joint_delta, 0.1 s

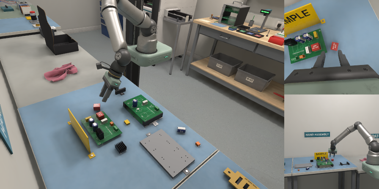R joints 90 53 50 104 88 -52 115, 333 -524 930, -5 -49 -87, -97 23 -7, 40. Torso joints 580. Base. Camera 989 -850 1485, -60 54 -59, 62 78 7

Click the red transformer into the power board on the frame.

R448542464416557414553500 B500500500
